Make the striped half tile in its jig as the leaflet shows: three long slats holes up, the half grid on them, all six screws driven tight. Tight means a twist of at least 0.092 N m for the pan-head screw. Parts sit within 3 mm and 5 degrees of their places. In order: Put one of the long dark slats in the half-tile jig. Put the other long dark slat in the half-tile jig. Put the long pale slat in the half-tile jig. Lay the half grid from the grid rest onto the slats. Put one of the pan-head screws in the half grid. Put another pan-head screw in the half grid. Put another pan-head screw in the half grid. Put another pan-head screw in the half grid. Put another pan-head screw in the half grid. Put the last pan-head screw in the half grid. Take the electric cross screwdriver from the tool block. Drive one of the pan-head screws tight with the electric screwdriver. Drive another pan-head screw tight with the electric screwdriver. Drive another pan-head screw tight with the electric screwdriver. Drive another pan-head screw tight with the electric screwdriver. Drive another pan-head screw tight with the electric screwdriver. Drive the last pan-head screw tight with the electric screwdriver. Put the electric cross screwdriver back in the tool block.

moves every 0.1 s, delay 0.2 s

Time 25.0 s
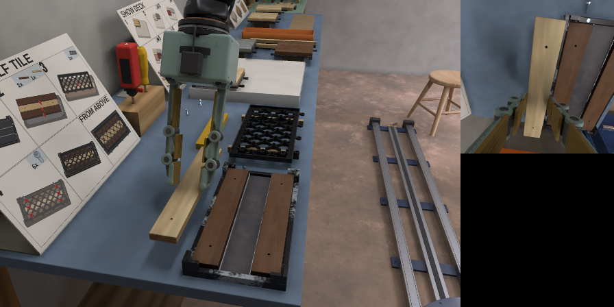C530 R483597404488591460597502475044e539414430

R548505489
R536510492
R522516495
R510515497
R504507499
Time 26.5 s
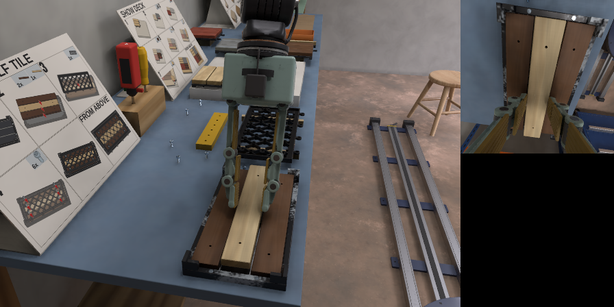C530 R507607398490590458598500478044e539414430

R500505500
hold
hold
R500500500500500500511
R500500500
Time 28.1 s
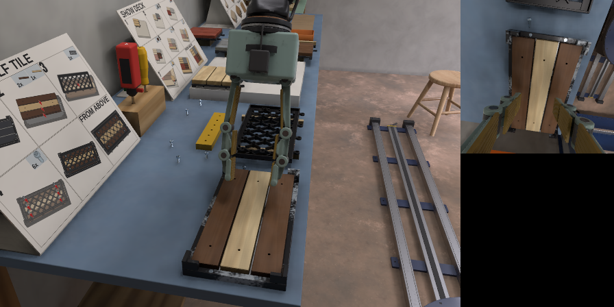C530 R509598410490591459597501477076e545407435

R509501550502499499517
R509501551
R509501550502500499520
R509501551
R509500551503500499521
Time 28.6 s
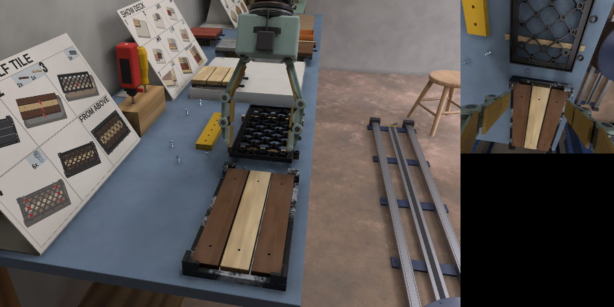C530 R515598438490591460598501478117e552407457

R509501550
R508501550503500499521
R508501551
R508500549502500499515
R508500543502500499500
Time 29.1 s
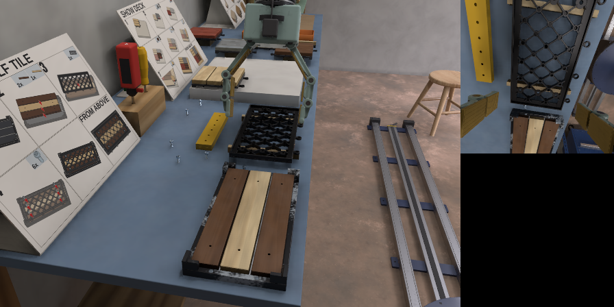C530 R520598466491592462598501478158e560409475

R506500534503500499500
R503500519
hold
hold
hold
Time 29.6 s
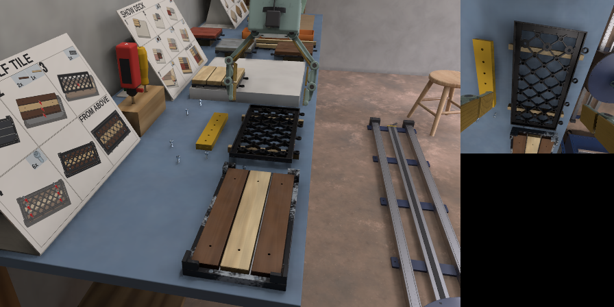C530 R524598484492593463598500478168e567410487

hold
R501512495500500500497
R502524491500501500488
R501528492
R500524496
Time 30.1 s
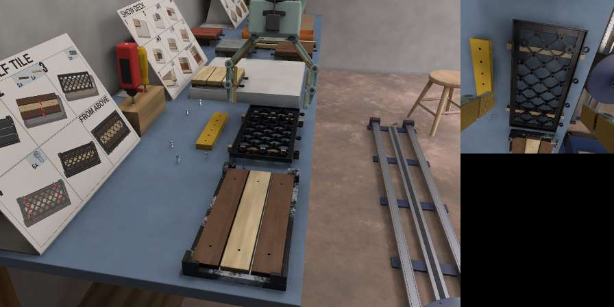C530 R524601482492593464598500478165e565411487

R500520499
R500518500
R501510500
hold
hold
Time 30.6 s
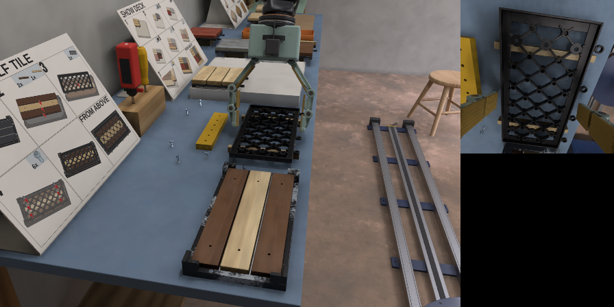C530 R524613480492593464597500478156e559421490

R500499500501500500460
R500500500500500500460
R500500500500500500460
R500500501500500500460
R500500500500500500490
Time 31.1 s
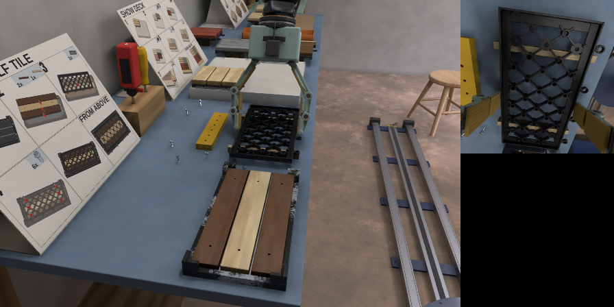C530 R524613480492593464597500478142e559422490

R500500500500500500490
R500500500500500500490
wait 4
R499486498
R499473494
R497472479
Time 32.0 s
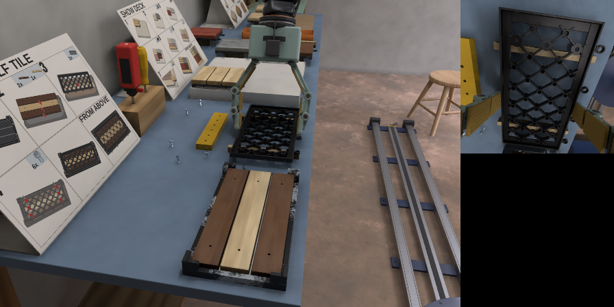C530 R524613480492593464597500478142e559422490

R493482464
R491493453
R491499450
R491504451
R492503451
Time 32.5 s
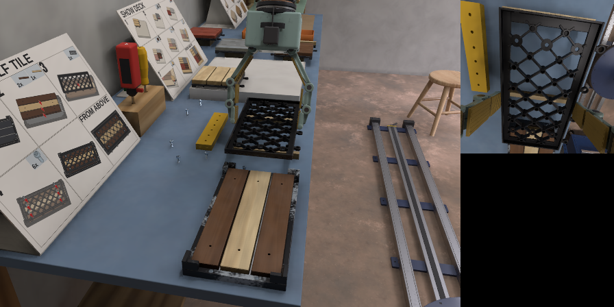C530 R521603463492594466597500477142e559411477

R491503451
R491503450
R491503450
R491502451
R491503451
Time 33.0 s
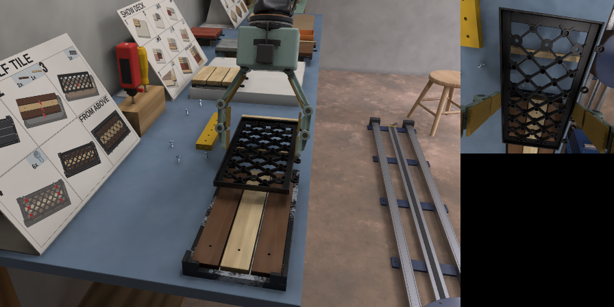C530 R515605436492594465597500477142e549411457

R491503451
R490503451
R490503452
R492502460
R494501470
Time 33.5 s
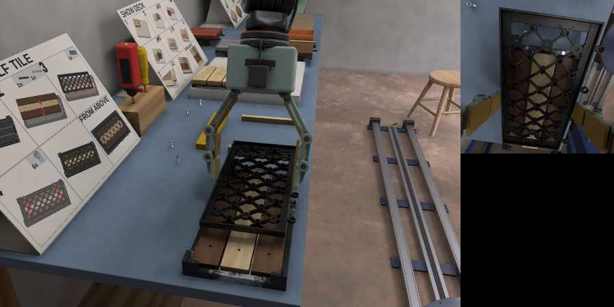C530 R510607409492594465597500477142e542412435

R496500483
R498500492
hold
hold
R500500500500500500500
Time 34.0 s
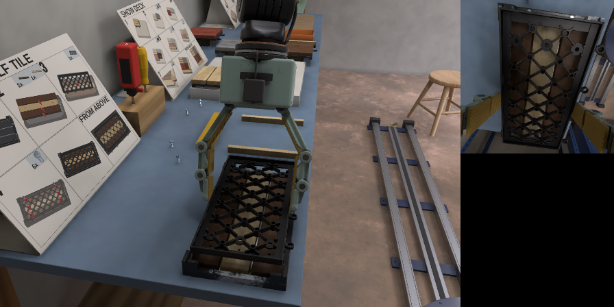C530 R507607397492593465597500478142e539413424

hold
hold
hold
R499505500
R498511499
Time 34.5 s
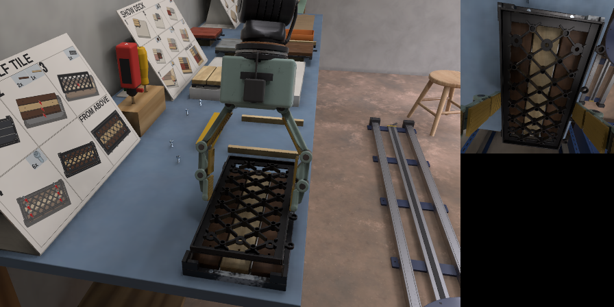C530 R507607397492593465597500478142e539413424

R498512499
R500508500
R500504500
hold
hold
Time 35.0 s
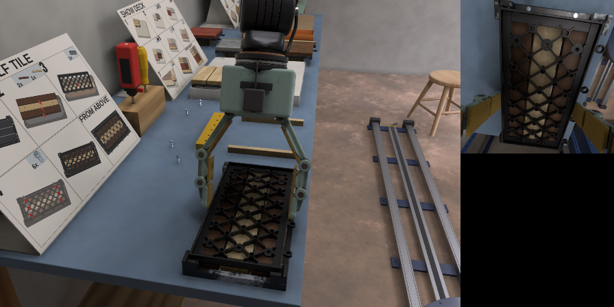C530 R507612397491593465597501477142e536417424

hold
R500500500500500500516
hold
hold
hold
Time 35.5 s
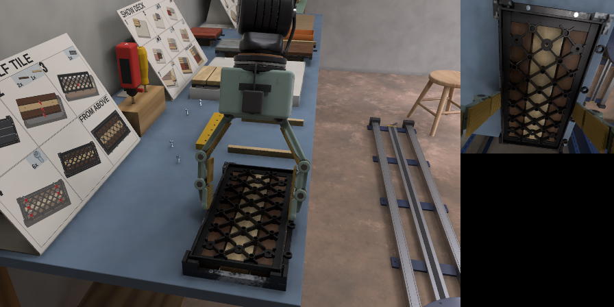C530 R507612397492593465597500477142e536417424

hold
hold
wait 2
R500485501
R499470504501500500486
R496462513503499500500
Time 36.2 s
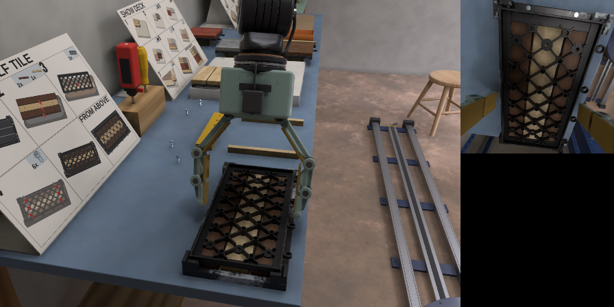C530 R507611397492593464597500478158e536417424

R490465524504497499465
R486476537506495498500
R484488545508494498460
R482498548509494499500
R482501549510494499466
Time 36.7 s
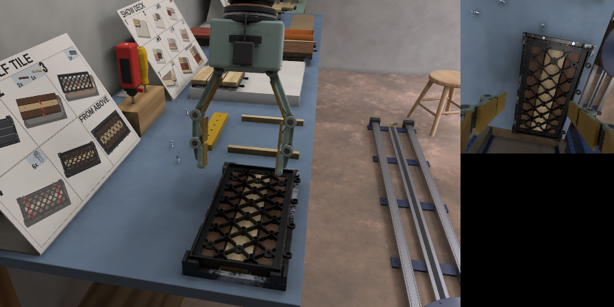C530 R503594410494595471599501483119e547403427

R482502550511494499500
R481503550511494499464
R481502549511494500500
R481503549511494500471
R483513545511495500500
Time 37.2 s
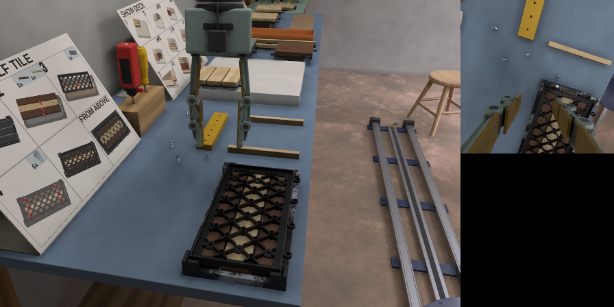C530 R493594436499599485600500495061e547405436

R486524539510496500489
R490529525508497500500
R496528512
R498520503
R500511501
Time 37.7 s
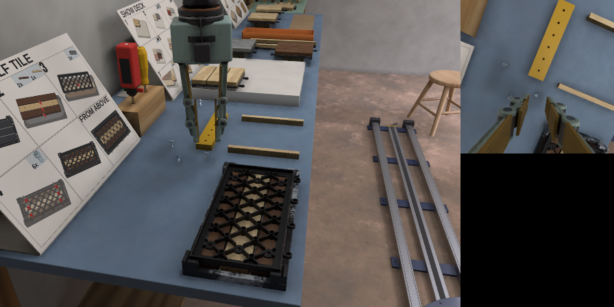C530 R486604456501600497600499503036e541415443

hold
hold
hold
R499506500501499501486
R499512500501499501484
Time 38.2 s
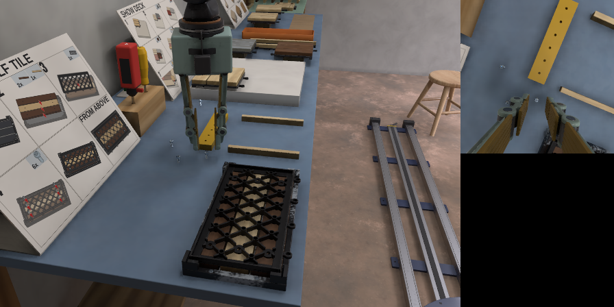C530 R486608456501600500600499503036e539419443

R500513500
R500510500
hold
R499502500
hold
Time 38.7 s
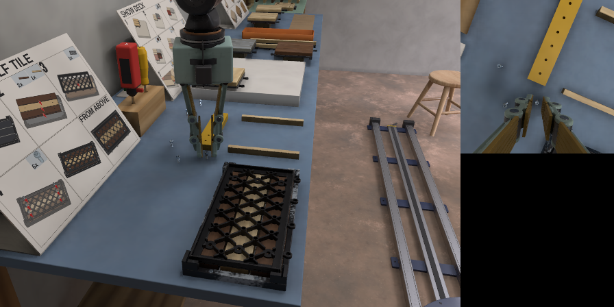C530 R486613456500600500600500504020e536422443

R500500500500500500480
hold
hold
hold
hold
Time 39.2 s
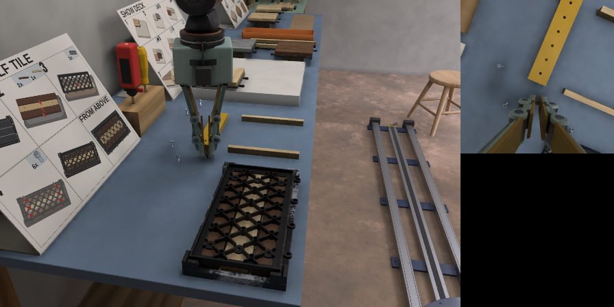C530 R486613456500600500600500504008e536423443

hold
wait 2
R500486500
R501471497
R504464485500500500500
R506469472
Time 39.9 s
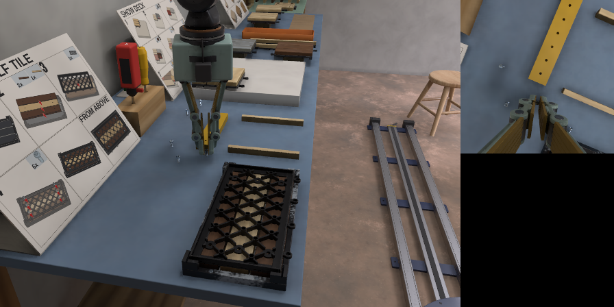C530 R486609456499600501600501504007e537421443

R509482460
R511494453
R511503450
R511503450
R510503450
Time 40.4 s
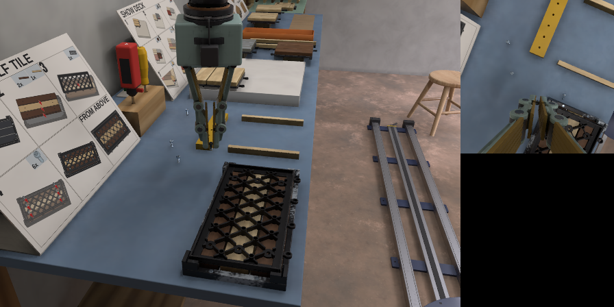C530 R490599437499600502600501504007e543409430

R511504450
R511504450
R511504451
R511504451
R511503451
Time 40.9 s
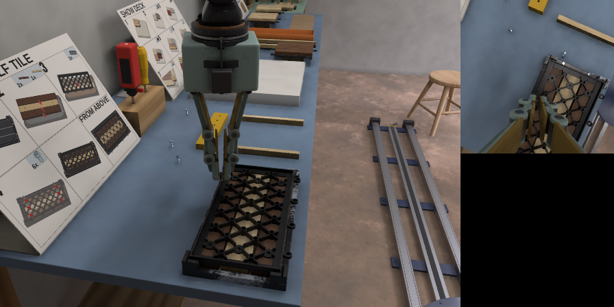C530 R495600410499600502600501504007e542407410

R511504451
R510504452
R508506462
R506507473
R503506485
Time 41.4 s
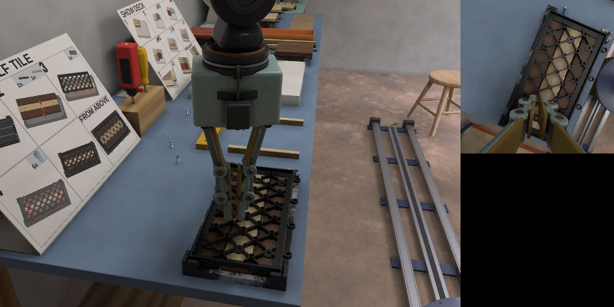C530 R500602383499600502600501504007e543408390

R501503493
hold
R500500500
hold
hold
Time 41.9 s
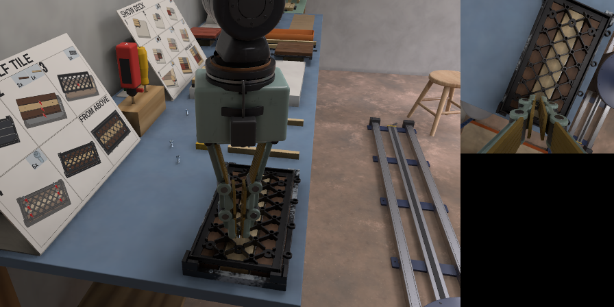C530 R502605377500600501600500504007e543409384

hold
R500500494
R501500489499500500500
R501502491
R500504496
R500505499
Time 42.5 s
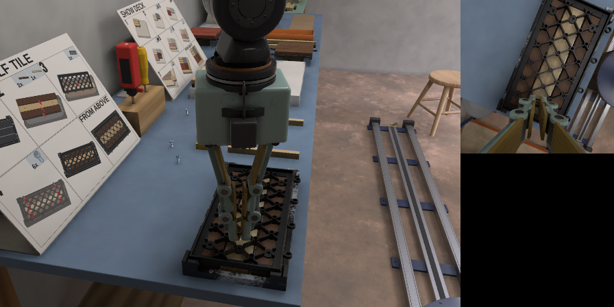C530 R502604375500600500600500504007e543409383

R500505500
R500506500
R500506500
R500506500
R500505500
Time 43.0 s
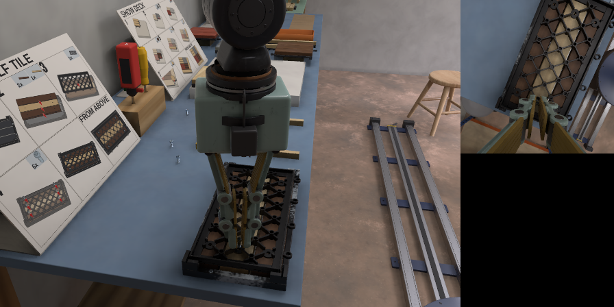C530 R502607374500600500600500504007e542411382

R500503500
hold
hold
R500500500500500500510
hold
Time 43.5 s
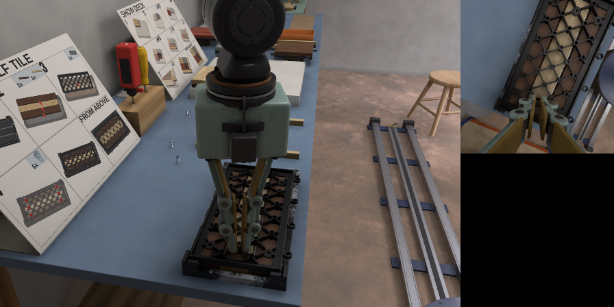C530 R502609374500600500600500504007e541413382

hold
R501500500
hold
R500500500
hold
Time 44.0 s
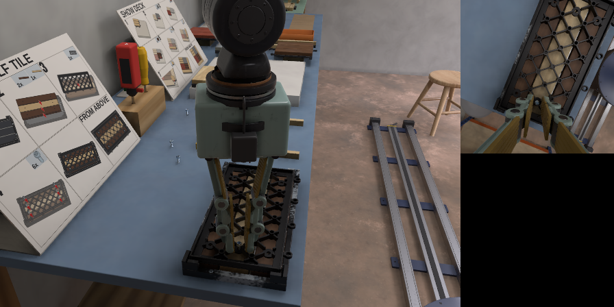C530 R502609374500600500600500504018e541413382

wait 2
R499488503500499500500
R496477509500497500503
R490482526500491500500
R481496543500484500505
R478504552500480499500
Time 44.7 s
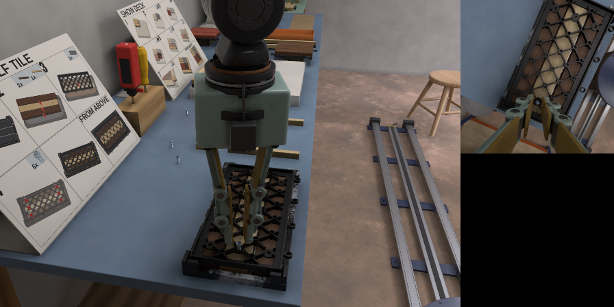C530 R501603375499600500600501506018e544409384

R477503555500479500503
R476503556501479500500
R476504556501479500503
R477504555501480501500
R477504556502480502503
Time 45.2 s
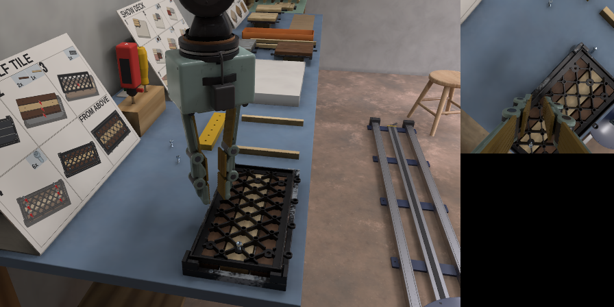C530 R490603403500600499591500541025e539411405

R477503556502479501500
R477503555502479501503
R477504555502480501500
R478504551502481502500
R483507539502485502500
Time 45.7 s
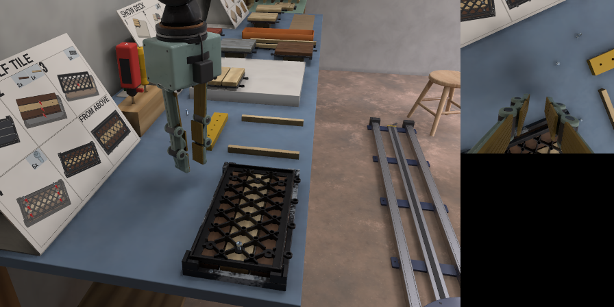C530 R478605433501600498567500574035e536418427

R489509525502491501500
R494506513502495501500
R498504506
hold
R500500500501500501500
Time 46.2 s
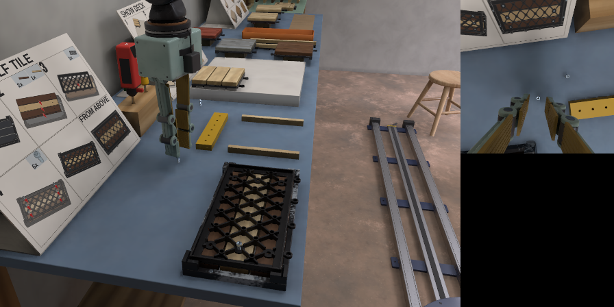C530 R470608452501600499547501588035e533425439

hold
hold
hold
R499506499500500500487
R498511499500500500485
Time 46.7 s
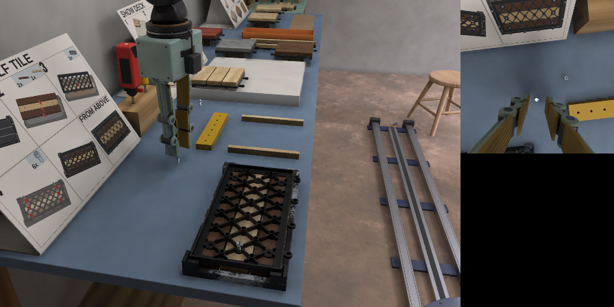C530 R470608452500600500547500588035e533425439

R498512500
R499509500
R500505500
hold
hold
